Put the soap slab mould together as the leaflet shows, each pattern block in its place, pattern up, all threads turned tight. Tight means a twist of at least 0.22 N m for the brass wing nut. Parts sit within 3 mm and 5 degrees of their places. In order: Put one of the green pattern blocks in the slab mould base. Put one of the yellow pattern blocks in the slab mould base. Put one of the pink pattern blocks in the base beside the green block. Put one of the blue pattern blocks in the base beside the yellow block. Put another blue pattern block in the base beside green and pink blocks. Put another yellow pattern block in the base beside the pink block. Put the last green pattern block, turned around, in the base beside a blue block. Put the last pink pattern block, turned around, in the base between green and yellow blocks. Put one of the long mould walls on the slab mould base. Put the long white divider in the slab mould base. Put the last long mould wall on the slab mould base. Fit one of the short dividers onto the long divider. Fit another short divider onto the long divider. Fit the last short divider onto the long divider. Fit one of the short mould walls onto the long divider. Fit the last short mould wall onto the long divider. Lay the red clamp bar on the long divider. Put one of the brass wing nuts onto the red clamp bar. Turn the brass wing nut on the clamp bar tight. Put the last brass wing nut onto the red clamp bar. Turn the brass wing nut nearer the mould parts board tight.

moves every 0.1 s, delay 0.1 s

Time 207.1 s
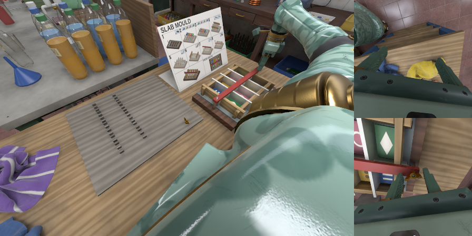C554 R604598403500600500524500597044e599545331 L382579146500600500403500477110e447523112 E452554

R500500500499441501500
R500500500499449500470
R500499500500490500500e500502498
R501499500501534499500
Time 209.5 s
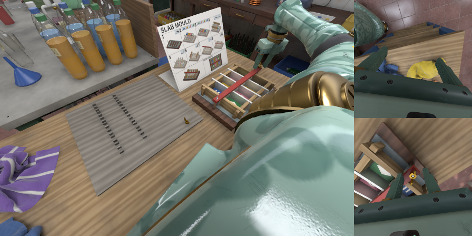C554 R604599403501600500591500542044e599544331 L382579146500600500403500477110e447523112 E452554

R501500500499440501500
R501500500499441500500
R500500500499441500500e499505500
R500500499499440501500
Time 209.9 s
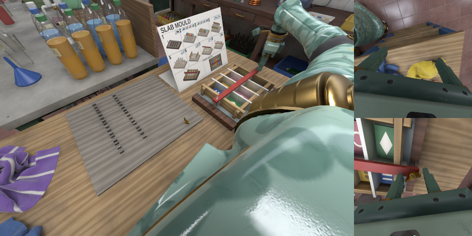C554 R604598403501600500525500597044e599546331 L382579146500600500403500477110e447523112 E452554

R500500500499440501500
R500500500499444500500
R500499500500465500500
R500499500500487500500
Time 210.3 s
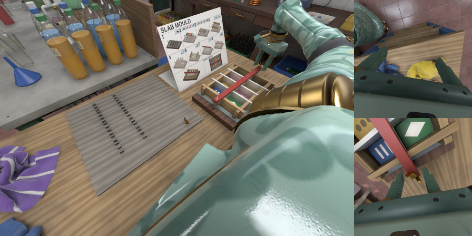C554 R604599403500600500445501583044e599546331 L382579146500600500403500477110e447523112 E452554

hold
hold
R500500500501526500471e500503500
R500500500501550500500
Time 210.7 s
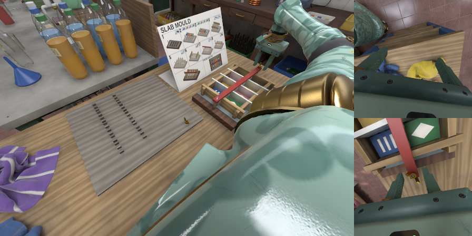C554 R604598403500600500444500583044e599547331 L382579146500600500403500477110e447523112 E452554

R500500499501559500500
R500500500501560499500
R501499500501560499497e500499500
R500499500501560500500
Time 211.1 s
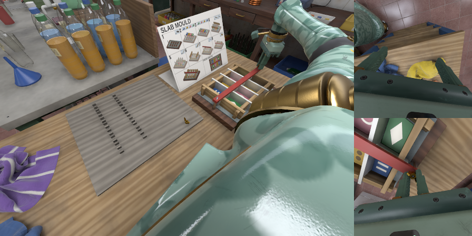C554 R604599403501600500529500596014e599545331 L382579146500600500403500477110e447523112 E452554

R500499499501560500500
R500499499501560500500
R500499499501560499500
R500499500501560499500e499499500
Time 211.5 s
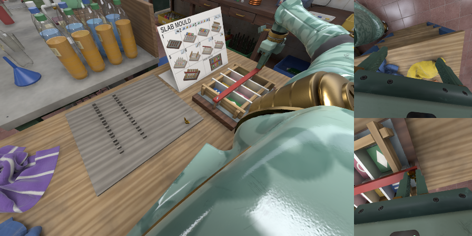C554 R604598403500600500593500537014e600543330 L382578145500600500403500477110e447523112 E452554

R500499500501560500500
R500499500501560500500
R500499499501560499500
R500499500501552499530e500499499
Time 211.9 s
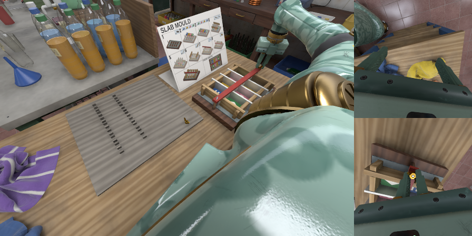C554 R604599403500600500587500451014e599542330 L382579146500600500403500477110e447523112 E452554

R500499499500510500500
R500499499499465501500
R500500500499444501500e499503500
R500500501499441500500
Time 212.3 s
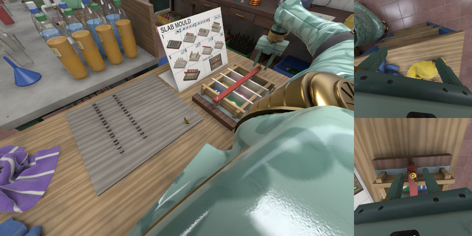C554 R604598402500600499589500455044e599543331 L382579146500600500403500477110e447523112 E452554

R500500500499440500500
R500500499499440501500e500504498
R500500499499440501500
R501500500499440500500
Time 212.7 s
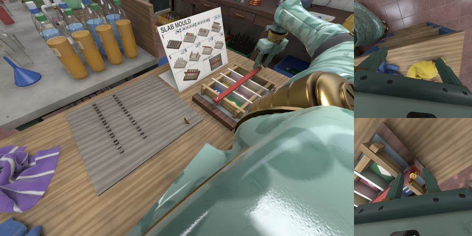C554 R604598403500600500591500542044e599544330 L382578146500600500403500477110e447523112 E452554

R501499500499440500500e499504500
R500499500499440501500
R500500500499440501500
R500500500499441500500
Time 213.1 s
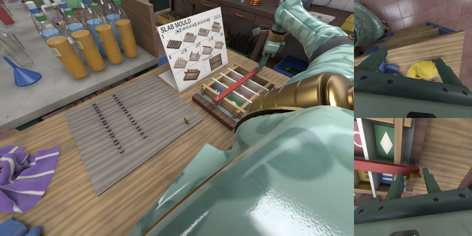C554 R604598403500600500524500597044e599545331 L382578146500600500403500477110e447523112 E452554

R500500500499441500500e499504499
R500500500499448501471
R500500500500489500500
R500499500501535499500
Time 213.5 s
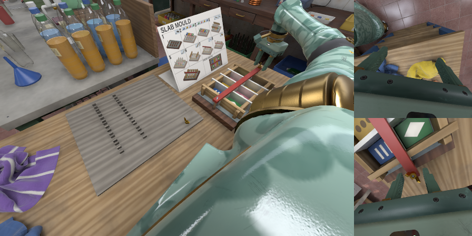C554 R604599403500600499451501587024e599546331 L382579146500600500403500477110e447523112 E452554

R500499500501556499500e500499499
R500499500501560500497
R500499500501560500500
R500499499501560499500
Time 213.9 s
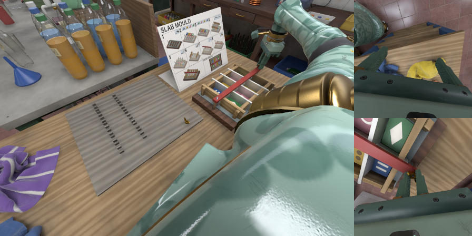C554 R604598403500600500529500596014e599545331 L382578146500600500403500477110e447523112 E452554

R500499499501560499500e501499498
R500499499501560500500
R500499500501560500500
R500499500501560499500e499499500
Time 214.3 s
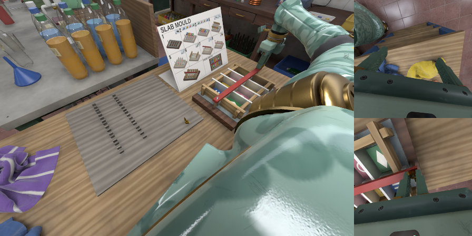C554 R604598403500600500593500537014e599543330 L382578146500600500403500477110e447523112 E452554

R500499500501560499500
R500499500501560500500
R500499499501560500500
R500499499501556499500
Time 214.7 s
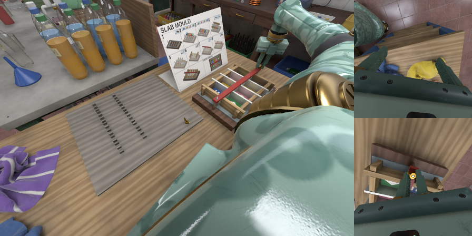C554 R604599403500600500587500451014e599543331 L382579146500600500403500477110e447523112 E452554

R500499500501535499500
hold
R500499500500502500500
hold
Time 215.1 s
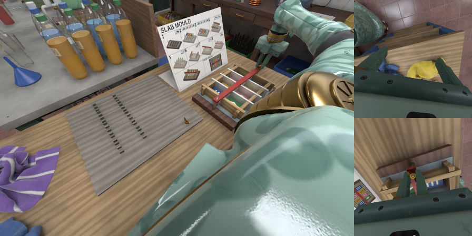C554 R604599403500600500559500419014e599542331 L382579146500600500403500477110e447523112 E452554

hold
R500499499500475500530e500505500
R500499499499450501500
R500500500499441501500
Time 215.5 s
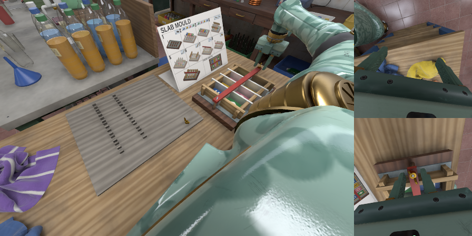C554 R604598403500600500584500445044e599543331 L382579146500600500403500477110e447523112 E452554

R500500500499440500500
R500500500499440500500e499505500
R501500499499440500500
R501500500499440501500
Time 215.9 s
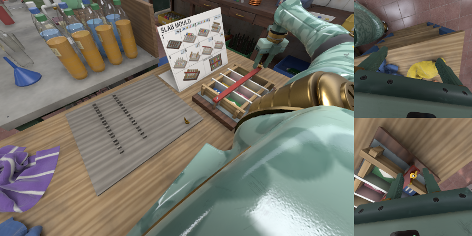C554 R604598403500600500595500531044e599544330 L382578146500600500403500477110e447523112 E452554

R500499500499440501500
R500499500499440500500e499503499
R500500499499440500500
R500500500499441500500
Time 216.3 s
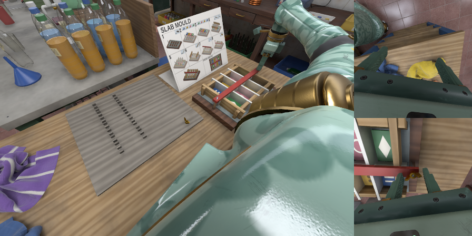C554 R604598403500600500535500594044e599545331 L382579146500600500403500477110e447523112 E452554

R500500500499441500500e499505500
R500500500499440501500
R500500500499448501471
R501499500500490500500
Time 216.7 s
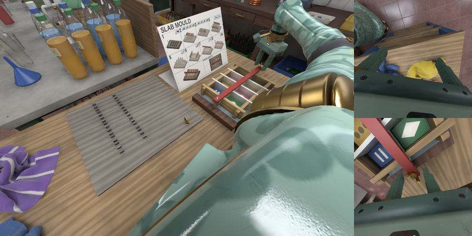C554 R604598403500600500452500588033e599546331 L382578146500600500403500477110e447523112 E452554

R501499500501535499500
R500500500501556499497e500500499
R500500500501560499500
R500500499501560500500
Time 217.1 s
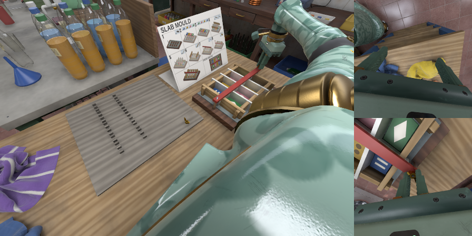C554 R604598403500600500518500598014e599546331 L382579146500600500403500477110e447523112 E452554

R500500499501560500500
R500499499501560500500e501498500
R500499500501560499500
R500499500501560499500
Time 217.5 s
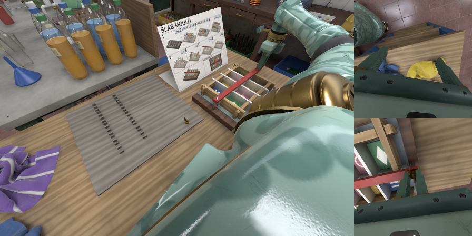C554 R604598403500600500588500547014e599544330 L382578146500600500403500477110e447523112 E452554

R500499500501560500500e499499501
R500499499501560500500
R500499500501560500500
R500499499501560499500
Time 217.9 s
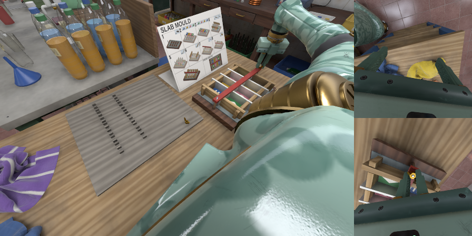C554 R604598403500600500592500461014e599543331 L382578146500600500403500477110e447523112 E452554

R500499500501552499530
R500499500500510500500e499501500
R500499499499465500500
R500500500499444501500
